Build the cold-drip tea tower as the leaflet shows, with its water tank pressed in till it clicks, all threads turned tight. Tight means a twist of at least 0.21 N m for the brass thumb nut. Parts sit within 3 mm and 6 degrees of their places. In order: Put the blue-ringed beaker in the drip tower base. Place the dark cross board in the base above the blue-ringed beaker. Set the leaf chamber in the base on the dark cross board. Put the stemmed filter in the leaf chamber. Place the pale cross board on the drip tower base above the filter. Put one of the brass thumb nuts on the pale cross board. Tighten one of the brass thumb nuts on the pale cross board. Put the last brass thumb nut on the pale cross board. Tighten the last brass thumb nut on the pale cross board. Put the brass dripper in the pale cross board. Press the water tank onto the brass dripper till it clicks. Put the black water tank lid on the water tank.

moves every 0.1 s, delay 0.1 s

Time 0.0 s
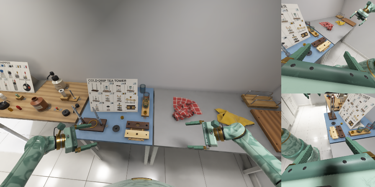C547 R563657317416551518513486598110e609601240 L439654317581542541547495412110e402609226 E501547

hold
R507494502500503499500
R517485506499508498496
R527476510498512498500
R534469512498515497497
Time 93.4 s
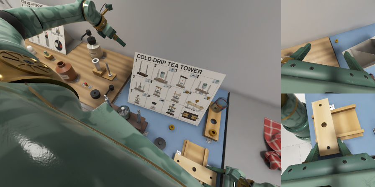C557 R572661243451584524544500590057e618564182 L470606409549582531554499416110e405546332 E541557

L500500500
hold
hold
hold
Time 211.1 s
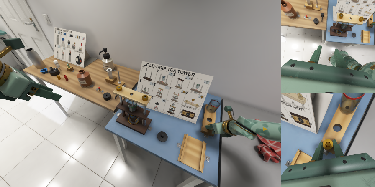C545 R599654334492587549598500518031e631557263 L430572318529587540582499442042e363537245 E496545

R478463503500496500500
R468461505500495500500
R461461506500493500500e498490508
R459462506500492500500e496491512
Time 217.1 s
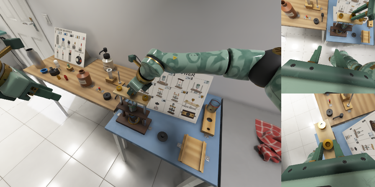C545 R490601351459586529557499582031e579541310 L430572318529587540582499442042e364537245 E496545

R500505499
R500503500
R501502500
R501502499
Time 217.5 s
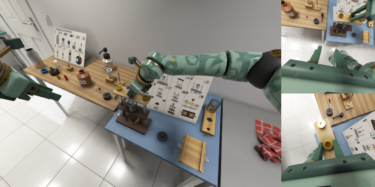C545 R490603351459586529557499582031e579543310 L430572318529587540582499442042e363537245 E496545

R500503499
R500503499
hold
R500499500
hold
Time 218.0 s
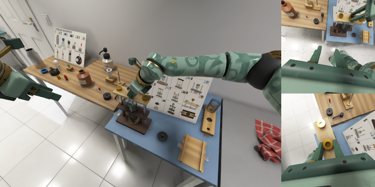C545 R490604351459586530557499582031e579543310 L430572318529587540582499442042e363537245 E496545

hold
hold
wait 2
R500500499500500500515
R501500499
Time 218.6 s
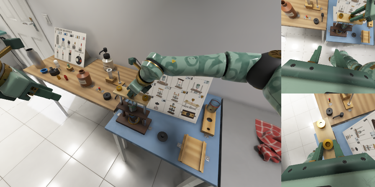C545 R490604351459586529557499582031e579543310 L430572318529587540582499442042e364537245 E496545

hold
hold
hold
hold
R500488500
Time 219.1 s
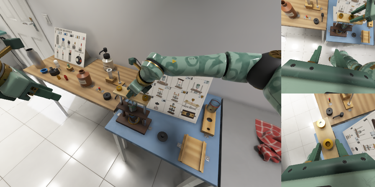C545 R490604351459586529557499582046e579543310 L430572318529587540582499442042e364537245 E496545

R502476500500500500503
R509473499500502500500
R519478499500505500505
R534489500500509501500
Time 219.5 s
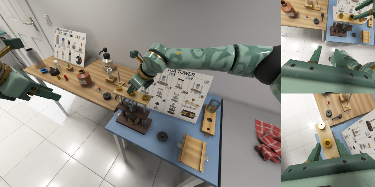C545 R492595351460586530559499581054e581539309 L430572318529587540582499442042e364537245 E496545

R546499500500513501506
R553504500500515501500
R555505500500515501507
R556506499500515500500
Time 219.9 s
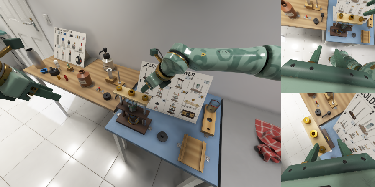C545 R512594351465586538573500568067e595538304 L430572318530587540582499442042e363537245 E496545

R556507499500515500505
R556507500501515500500e535501473
R556508500501515500505e532501472
R556508500500514500500e530503471
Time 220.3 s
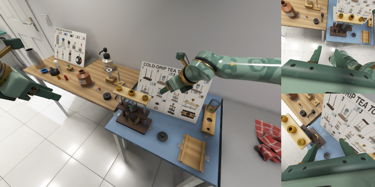C545 R536597351473585546586500551077e611539293 L430572318530587540582499442042e363537245 E496546

R556510499500514500504e526505471
R555511500500513500500
R555512499500512500500
R554515499500512499500
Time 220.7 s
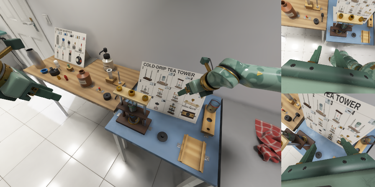C545 R559602351482585550594501533081e623541280 L430573319530587540582499442042e363537245 E496545

R553516500500511499503
R553519500499510500500
R553520501499509500500
R551522502499509500500
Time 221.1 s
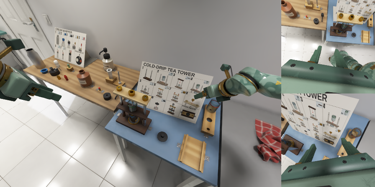C545 R582610350490585551598500518084e630544268 L430573319529587540582499442042e363537245 E496545

R549525504499508500500
R547527509499507499500
R544528515499506499500e497504507
R539530521499504500500
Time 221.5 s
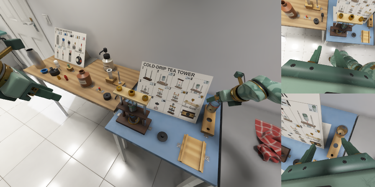C545 R602621353496586551600500507084e632546264 L430572319529587540582499442042e363537245 E496545

R534531527500503500500
R526530529
R518526530500500500500
R510519525
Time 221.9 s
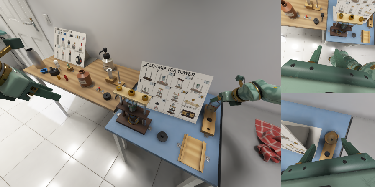C545 R615632362498586550600501503084e628550272 L430572318529587540582499442042e363537245 E496545

R505513518
R502506509
hold
hold
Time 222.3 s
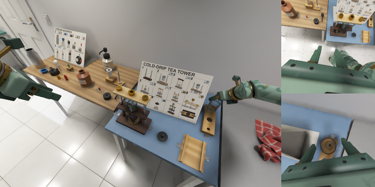C545 R618638370497586550600501504084e622555279 L430572318529587540582499442042e363537245 E496545

hold
hold
R500500500
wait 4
R498511501500499499500
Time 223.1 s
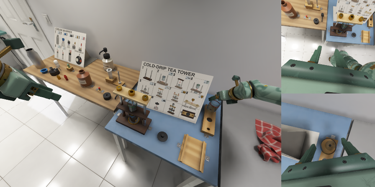C545 R618638370497586550600501504084e622555280 L430572318529587540582499442042e363537245 E496545

R497524501
R497530501
R499530501499500500500
R499525500
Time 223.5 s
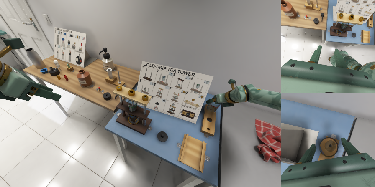C545 R617646371498587550600500505084e619560282 L430572318529587540582499442042e363537245 E496545

R500518499
R500509499
hold
hold
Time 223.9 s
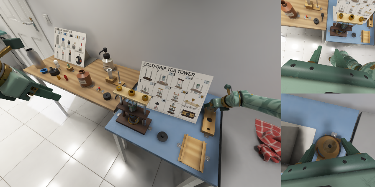C545 R617654371497587549600500505084e615566284 L430572318529587540582499442042e363537245 E496545

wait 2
R500499500500500500460
R500499500500500500460
R500499500501500500460
R500500500501500500490
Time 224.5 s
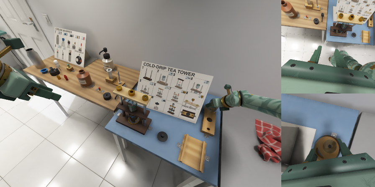C545 R617654371498587549600500505057e615566284 L430572318529587540582499442042e363537245 E496545

R500500500500500500490
R500500500500500500490
hold
hold
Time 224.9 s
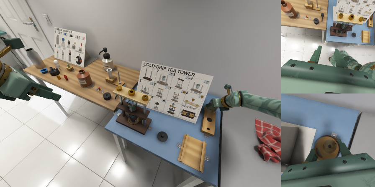C545 R617654371498587550600500505057e615566284 L430572318529587540582499442042e363537245 E496545

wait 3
R500489500
R499476499
R495465495500499500500
R489461490500498500500
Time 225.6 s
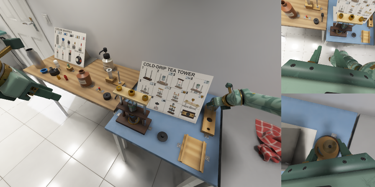C545 R617650371498587550600500505057e617562283 L430572318529587540582499442042e363537245 E496545

R481459483499497500500
R473458478499496500500
R469458475500495500500e518475477
R467458475500494501500
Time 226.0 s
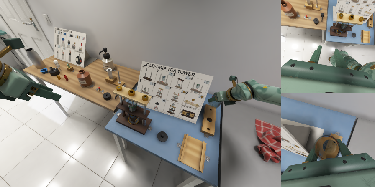C545 R611635366497587550600499508057e626551275 L430572318529587540582499442042e363537245 E496545

R464460478499493501500
R460462481499492500500
R456465485500491500500
R453467488500490500500
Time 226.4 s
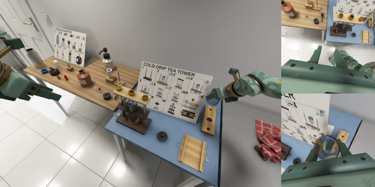C545 R595616356492587549598500518057e630544268 L430572318529587540582499442042e363537245 E496545

R451469491499490500500
R449471493499489500500e491489517
R447473495500488500500e487488522
R446474497500488500500e484488525
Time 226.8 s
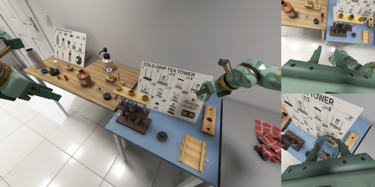C545 R575603352485587547595499531057e628541272 L430572318529587540582499442042e363537245 E496546

R446476498500488501500e482489526
R446477499500488501500
R446478500500488500500
R445479501500488500500
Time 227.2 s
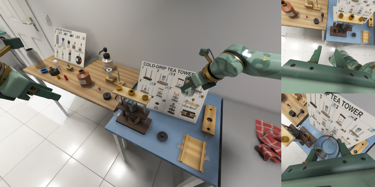C545 R552593351477587544588500547057e621535283 L430572318529587540582499442042e363537245 E496546

R444481501500488500500
R444484500500488500500
R444485499500487501500
R444488499500488501500
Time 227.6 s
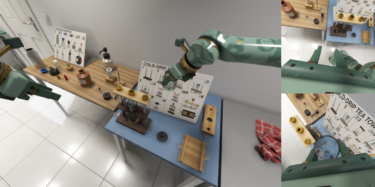C545 R528585352470587539578499562057e608531295 L430572318529587540582499442042e364537245 E496545

R443491500500488501500e460494522
R443495500501488500500e457494520
R447499500501489500500
R454503499501491501500
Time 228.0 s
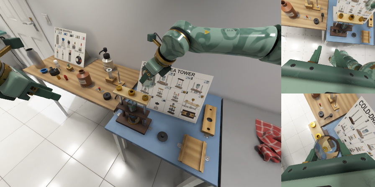C545 R504582352463587532566500575057e590529305 L430572318529587540582499442042e364537245 E496546

R465505499500494501500
R476504500500496501500
R488502500
R497501499501499500500
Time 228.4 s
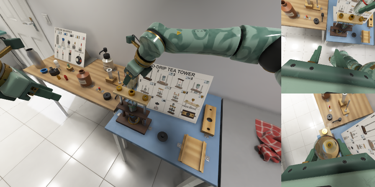C545 R488584352460587528558500582057e577531309 L430572318529587540582499442042e364537245 E496545

hold
hold
hold
R500499500
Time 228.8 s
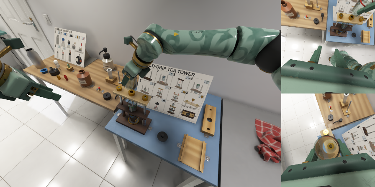C545 R487584352459587529557500582057e577531310 L430572318529587540582499442042e364537245 E496545

hold
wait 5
R502506500
R503512500
R502513500
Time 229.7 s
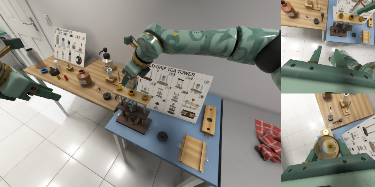C545 R487585352459587529557500582057e577531310 L430572318529587540582499442042e364537245 E496545

R501509499
R500505499
hold
hold
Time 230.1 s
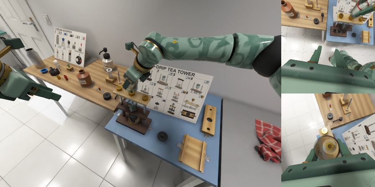C545 R488589352459587529557500582057e577534310 L430572318529587540582499442042e364537245 E496545

hold
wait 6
R500501499
R500503499
R500504499
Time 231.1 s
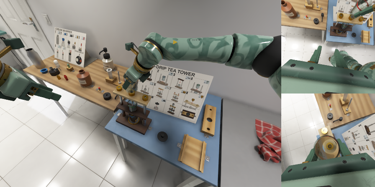C545 R488590352459587529557500582057e577534310 L430572318529587540582499442042e364537245 E496545

R500505500
R500505500
R500505499
R500503499
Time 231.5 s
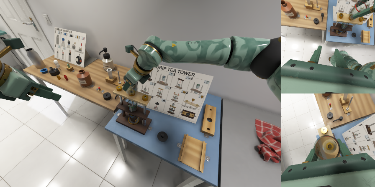C545 R488592352459587529557500582057e577535310 L430572318529587540582499442042e364537245 E496545

R500502499
R501502500
R501503500
R500502500
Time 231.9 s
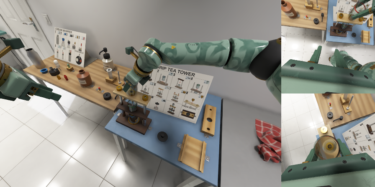C545 R488593352459587529557500582057e577536310 L430572318529587540582499442042e364537245 E496545

R500499500
hold
hold
hold
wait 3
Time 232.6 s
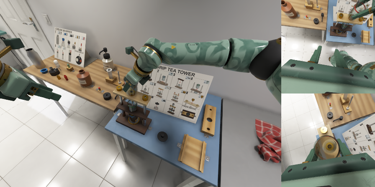C545 R488593352459587529557500582057e577536310 L430572318529587540582499442042e363537245 E496545

R501500499
R501502499
hold
R501503499
R500504499
R500505499
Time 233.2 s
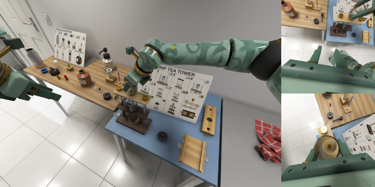C545 R488594352459586529557500582057e577536310 L430572318529587540582499442042e363537245 E496545

R500506499
R501507499499500500500
R501508499
R500509499
R500510499
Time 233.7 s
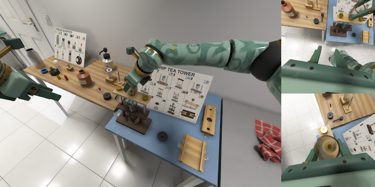C545 R488594353458586529557500582057e577537310 L430572318529587540582499442042e364537245 E496545

R500511499
R500512499
R500512499
R500500501500500500500
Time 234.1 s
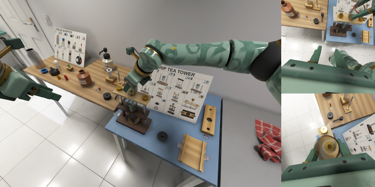C545 R488594353458586529557500582057e577537311 L430572319529587540582499442042e363537245 E496545

R500500500
hold
hold
hold
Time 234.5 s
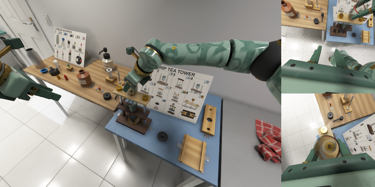C545 R488594352458586528557501582057e577537310 L430572318529587540582499442042e364537245 E496545

hold
R501499499500500499500
R501498499
R500496499
R500495499
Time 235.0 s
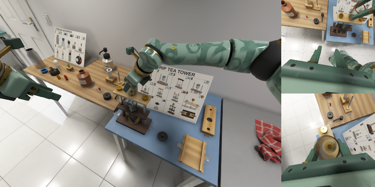C545 R488594352459587529557500582057e577536310 L430572318529587540582499442042e364537245 E496545

hold
R500498500
hold
hold
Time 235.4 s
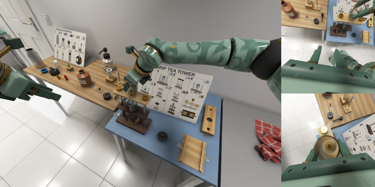C545 R488593352459587529557500582057e577536310 L430572318529587540582499442042e364537245 E496545

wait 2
R500501499
R500502500
R500502500
R501502500
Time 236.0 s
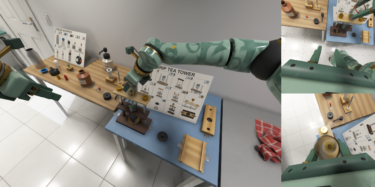C545 R488593352459587529557500582057e577536310 L430572318529587540582499442042e364537245 E496545

R501502499
R501503499
R501504499
R500499500
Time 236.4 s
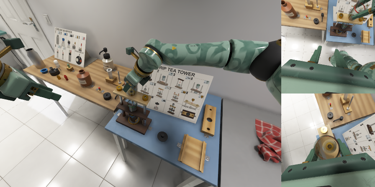C545 R488594352458586529557500582057e577537310 L430572318529587540582499442042e364537245 E496545

hold
hold
R501499499
hold
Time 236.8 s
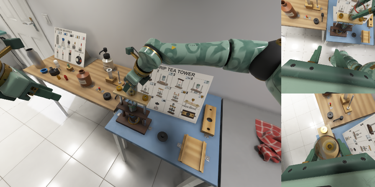C545 R488594352459587528557500582057e577537310 L430572318529587540582499442042e364537245 E496545

hold
hold
R500500500500500500515
hold
hold
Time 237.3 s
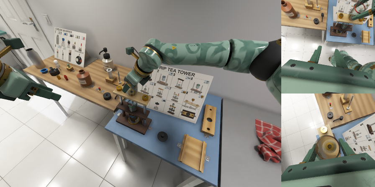C545 R488594352459587529557500582072e577537310 L430572318529587540582499442042e364537245 E496545

hold
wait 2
R509495493
R519491486500500500497
R527490482
